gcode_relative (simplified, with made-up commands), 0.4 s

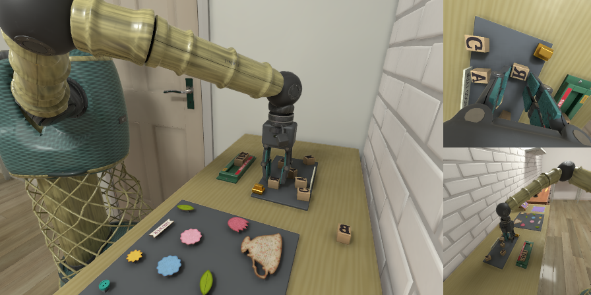R 826 -340 42, -1 0 -100, -95 32 1, 36. Base. Camera 739 -929 355, -10 92 -38, 99 11 -1

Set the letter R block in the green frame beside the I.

G91 G1 X-0.3 Y0.4 Z-0.5 A0.0 B0.0 C0.0 S0.2
